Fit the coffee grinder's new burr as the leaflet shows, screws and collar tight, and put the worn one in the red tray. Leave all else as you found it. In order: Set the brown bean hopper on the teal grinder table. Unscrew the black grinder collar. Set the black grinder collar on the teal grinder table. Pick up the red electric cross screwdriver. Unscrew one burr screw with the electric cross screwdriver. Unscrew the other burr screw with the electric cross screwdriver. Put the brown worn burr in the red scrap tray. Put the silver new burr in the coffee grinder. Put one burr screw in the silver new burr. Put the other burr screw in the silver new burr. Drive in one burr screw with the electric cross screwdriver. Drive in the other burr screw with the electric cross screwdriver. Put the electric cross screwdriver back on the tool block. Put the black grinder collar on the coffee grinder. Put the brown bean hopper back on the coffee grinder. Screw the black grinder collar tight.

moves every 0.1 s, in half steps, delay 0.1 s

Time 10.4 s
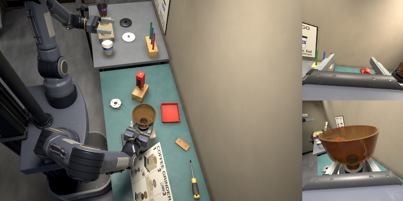C559 R504754376531526591595500467072e459669299 L459722502599507493495476403110e386651469

hold
R498498499500500500500
hold
hold
hold
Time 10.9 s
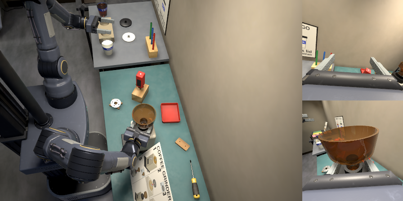C559 R504754376532526591594500467052e459669299 L459722502600507493495476403110e386651469

hold
hold
hold
R498498499500500500496
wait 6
R496474499 L502498479503524510462
R493452495 L506498457506550517500
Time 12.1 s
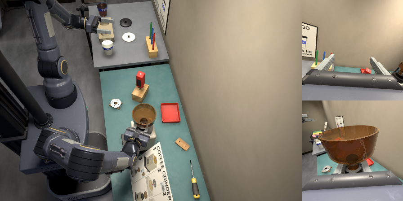C559 R504752376532526591594500467040e458667300 L459722500599510486489476403110e386650469

R479460477500502500500 L508498443510570523500
R462484455500504500500 L507498434513582527500
R450510437501506498500 L504498432519586527500
R444532430500506500500 L500498435523586524500
R444546430500508500500 L499498437526586521500
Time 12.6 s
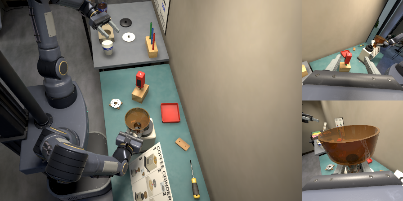C559 R495749366536526590593499463041e448662298 L461722485565534432435479427072e389653473

R447554433500506500500 L498498441530586516500
R451564439500506500500 L498498447532586511500
R454578447 L497496449534588507500
R465586458500504500500 L499496454533586503500
R471590465 L500496457533586498500
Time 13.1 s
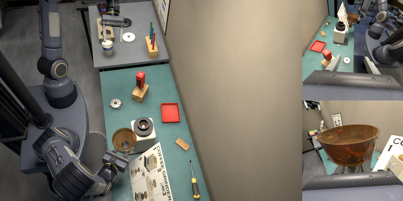C559 R482767350541526588591500458040e452672287 L461721470495562421402481492072e399657480

R475594471500502500500 L503498460532586491500e547510502
R479596477500502500500 L507498462531586487500e545508496
R482598480 L511498463528586483500
R482598480499502502500 L513498462523588479500
R487586484 L515500463517586479500
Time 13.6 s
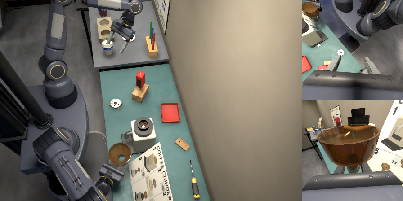C559 R477793343543525587590500456040e462700274 L464721460455582466424483562072e412659479

R489574489498502499500 L519500463513588477500
R493552495498502499500 L522504461507586477500
R496534499 L524506458503588477500
R500522500 L524508456499588480500e519502490
R500512500 L525510454496586483500e519506495
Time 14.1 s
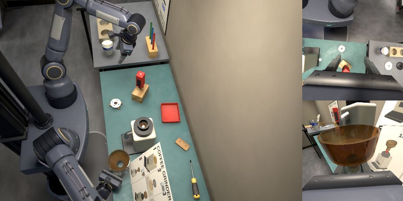C559 R475809340544526586589500455040e463719270 L470722448464593510492486599072e419658474

L526514452495586485500e519506495
R497500501 L527514450494586489500
L527516450492586493500
L525520448491588494500
L526520446493588497500
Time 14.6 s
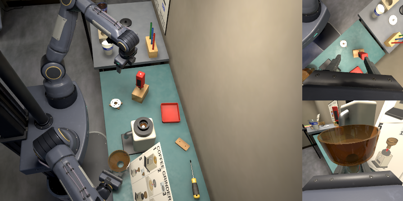C559 R475810340544526586589500455040e463721270 L479727433492597524572489568072e426661472

L524520445492588499500e535524503
L524520445491588501500e538528507
L524520445493588501500e540528503
L523520442493588501500e543530500
L521520444494586504500e543534500
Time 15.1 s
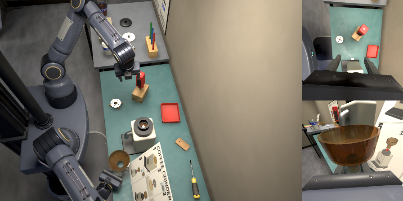C559 R475810340544526586589500455040e463721270 L486732419508598518600492501072e434666472

L521520444494588504500e546538497
L521520444494588504500e547540495
L521520444496586505500e549544490
L519520443498588506500e552548484
L518520445498588506500e552548478
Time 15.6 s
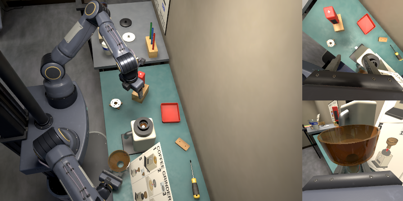C559 R475810340544526586589500455040e463721270 L492738403512599504569495427072e447676471

L517518447500586506500e550546473
L518520445500588506500e549546464
L518520445500588506500e546546456
L517520447502588505500e542542450
L517520447503588503500e540540445
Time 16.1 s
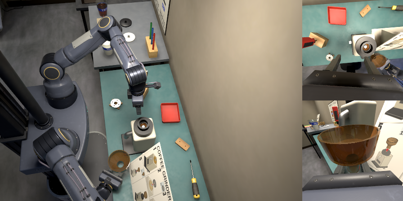C559 R475810340544526586589500455040e463721270 L497743388505600497494497400072e461689462

L516518448505586504500e534536443
L515518452506582502500e528532440
L514516460504570501500
L510512470504554501500
L504504484502528501500
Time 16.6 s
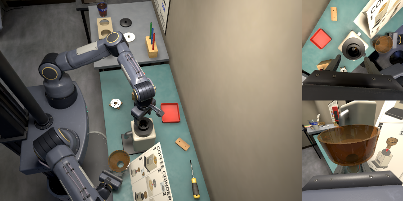C559 R475810340544525586589500455040e463721270 L502748375500600500428499430072e469698447

L500500496501510498500
hold
L497498503498500499500
hold
hold
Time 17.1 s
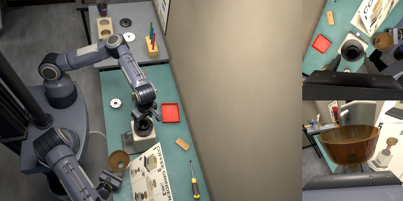C559 R475810340544526586589500455040e463721270 L503749373500600500423500436072e470699444

hold
hold
hold
L497498503
hold
hold
hold
R497498501 L497498501
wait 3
R499498502500500500532 L497522501
L499546502
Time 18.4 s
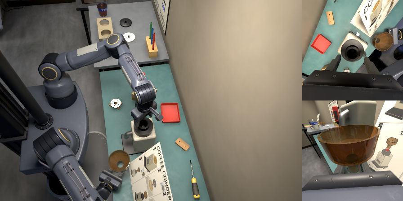C559 R475810340544526586589500455040e463721270 L502749373500600500423500436072e470699444

L499550502
L499540502
L497532501
L497524501
L497512501
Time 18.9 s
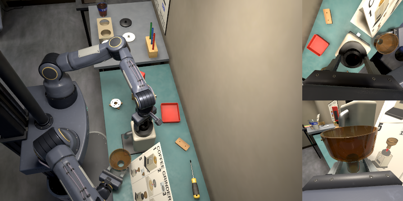C559 R475810340544526586589500455072e463720270 L503761373500600500423500436072e471704445

hold
hold
L497498501500500500460
L497498503500500500460
L497498503500500500460
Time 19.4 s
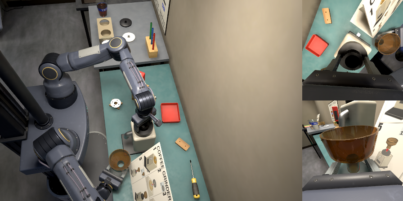C559 R475810340544526586589500455072e463720270 L503762373500600500423500436072e471704445

hold
L499498502500500500460
L497498501500500500490
L497498501500500500490
L497498501500500500490
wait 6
R497500503
hold
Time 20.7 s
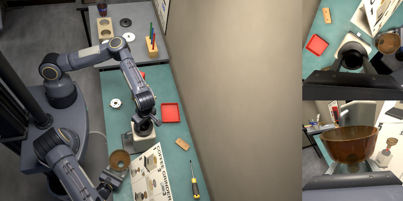C559 R475810341544526586589500455072e463721270 L503762374500600500423500436058e471704445

hold
hold
L497498501500454500500e501502498
L497498501500408500500
L497498501500386500500e497486497
L497498501500388500500
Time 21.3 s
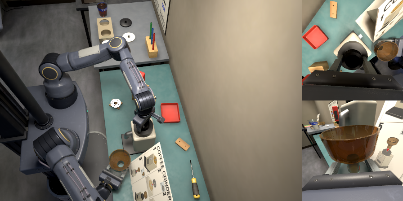C559 R475810341544526586589500455072e463721270 L503762374500600500448500415058e471703445

L497498501500388500500e495486496
L497498501500388500500
L497498501500390500500e495486496
L497498501500388500500
L497498501500388500500e494480493
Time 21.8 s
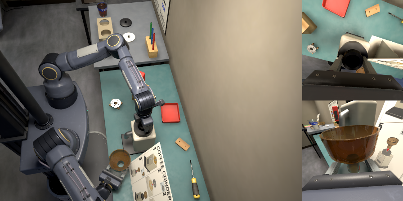C559 R475810341544526586589500455072e463721270 L503762373500600500557500418058e469698444

L497498501500390500500
L497498501500388500500e494484493
L497498501500392500500
L497498501500390500500e494484493
L497498501500390500500
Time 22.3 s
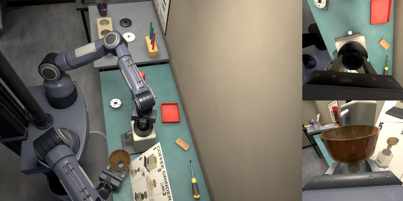C559 R475810341544526586589500455072e463721270 L503762373500600500600500507058e467692443

L497498501500388500500
L497498501500390500500e491482490
L497498501500390500500
L497498501500388500500
L497498501500388500500e490480487
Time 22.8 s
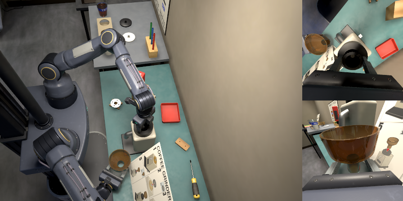C559 R475810341544526586589500455072e463721270 L503762373500600500553500585058e465688441

L497498501500390500500
L497498501500390500500
L497498501500390500500e490482487
L497498501500390500500
L497498501500390500500
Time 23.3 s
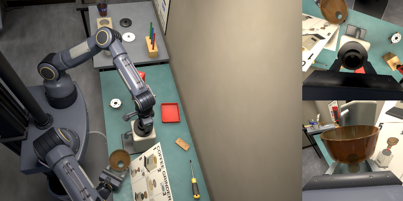C559 R475810341544526586589500455072e463721270 L503762374500600500454500589058e462682437

L497498501500390500500e487482484
L497498501500390500500
L497498501500390500500
L497498501500394500500e486484481
L497498501500410500500
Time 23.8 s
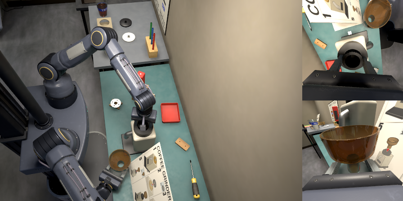C559 R475810341544526586589500455072e463721270 L503761374500600500400500496058e457675431

L497498501500428500500
L497500501500438500500e483482472
L496500500500444500500e465466443
L496500500502448501500e447460412
L496500500502450501500e440470396
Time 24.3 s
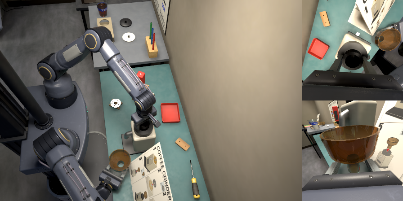C559 R475810341544526586589500455072e463721270 L503761374500600500423500436058e449668419

L495500502502450501500e440486392
R498498499 L495500502502450501500e443502391
R489492480 L497498501501468498500e463508425
R477484456 L497498501501488498500
R470476436500502500500
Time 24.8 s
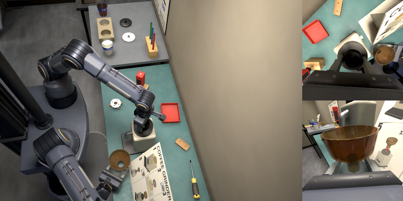C559 R474810339544526586589500455072e463720269 L503761374500600500452499412058e438666399

R473470422500504500500
R491462415500512500500
R517454410500522500500
R540444417500530500500
R555434427500538500500
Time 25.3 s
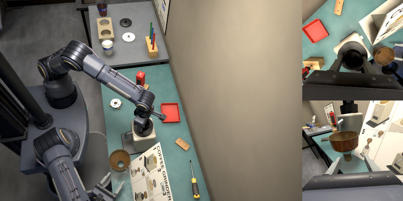C559 R472801317552526582585500447072e453708265 L503761374500600500452500412058e438666399

R562422458501548498500
R562414495501556498500
R546426519500548500500
R529444529500534500500 L497498501501500498511
R515468521501520498500
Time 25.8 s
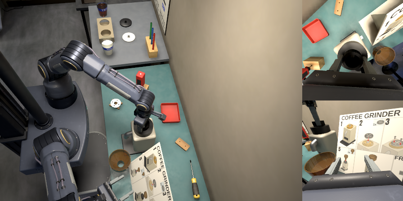C559 R487781309581526553555500416072e446688269 L503761374500600500452500412058e438666399

R504488510
hold
hold
hold
hold
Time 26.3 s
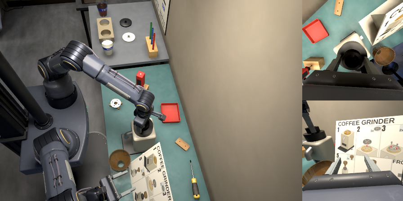C559 R490777312585525546547500412072e445686271 L503761373500600500452500412069e437666399

hold
L497500503500548500500e500504496
L497500503500598500500
L497498501502618501500
L499498502500618500500
L499498502500618500500
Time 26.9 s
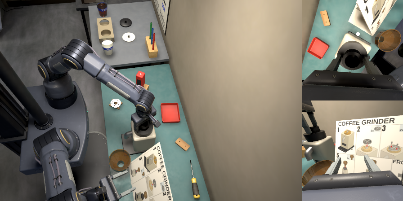C559 R489777312585525546548500412072e445686271 L502761373500600500412500452069e439666401

L497498503500620500500
L497498501500618500500
L497498501500618500500
L497498501499618502500
L497498501500620500500
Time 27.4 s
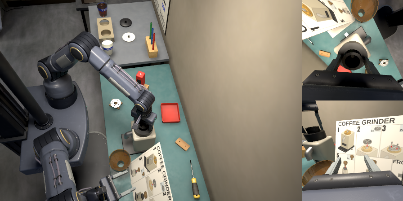C559 R489777312585525546548500412072e445686271 L503761373500600500418500557069e444666411

L499500502500620500500
L497500501500618500500
L497498503500618500500
L497498503500616500500
L497498501500620500500
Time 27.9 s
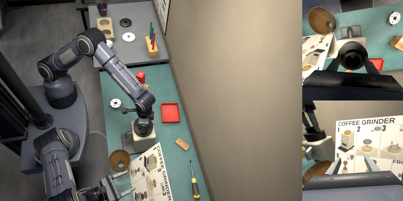C559 R490777312585525546548500412072e445686271 L502761374500600500527500596069e450669421

L497500501500618500500
L499498502500620500500
L497498501500618500500
L497500501500616500500
L497500503500618500500
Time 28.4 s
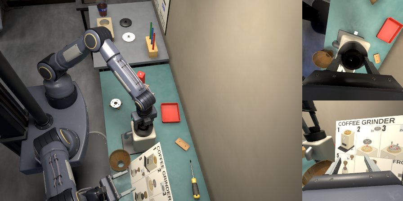C559 R490777312585525546548500412072e445686271 L503761373500600500598500519069e455673428

L497498501500618500500
L497498501500618500500
L497500501500620500500
L497500503500618500500
L497498501500618500500e519526523
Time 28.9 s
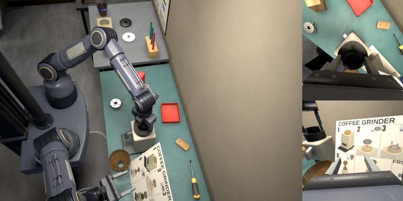C559 R490777312585525546548500412072e445686271 L502761373500600500561500420069e459678434

L497498501500618500500
L499500502500620500500
L497500501500620500494e518532520
L497498501498616499500
L499498504498612499460
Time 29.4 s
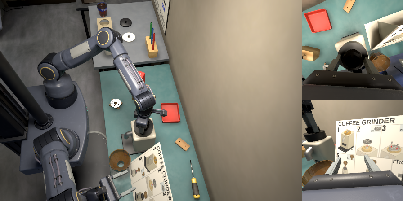C559 R490777312585525546548500412072e445686271 L502761373500600500456500410069e464686440

L497498503500572500460
L497498501500526500460
L497498501500502500490
L497498501500498500490
L497498501500500500490
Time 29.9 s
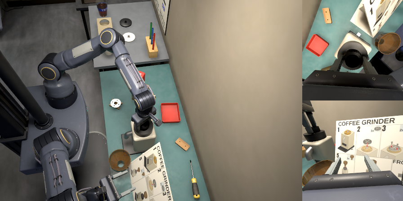C559 R489777312585525546548500412072e445686271 L502761374500600500423500436057e465687441

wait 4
L497498501500454500500
L498498499500406500500e494488489
L498498499500390500500
L500498500500390500500
L499498502500388500500
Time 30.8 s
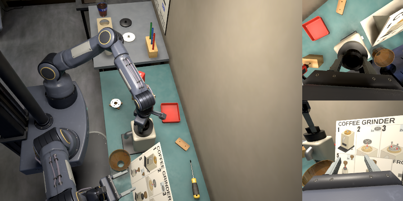C559 R489777312585525546548500412072e445686271 L502761374500600500467500406057e463685439

L499498502500390500500
L499498502500390500500
L499498502500390500500
L499498502500390500500e490484483
L499498502500390500500
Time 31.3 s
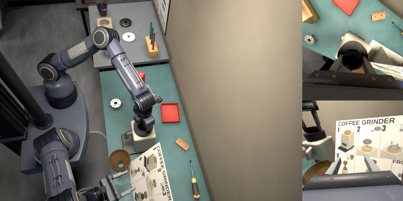C559 R489777312585525546548500412072e445686271 L502761373500600500572500431057e459677434

L499498502500388500500
L499498504500388500500
L497498503500390500500
L497498503502386501500
L497498503502386501500
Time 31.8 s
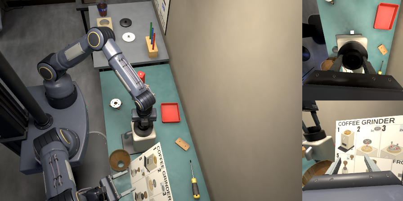C559 R490777312585525546547500412072e445686271 L503761373500600499599500517057e455673429

L497498503502390501500
L497498503502392501500e487490478
L497498503500388500500
L497498503500388500500
L495498502500390500500
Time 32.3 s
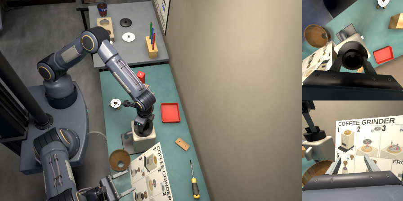C559 R490777312585525546548500412072e445686271 L503761373500600500534500594057e451669423

L496498500500388500500
L496498500500390500500
L496498500500388500500
L496498500500390500500
L496498500500388500500
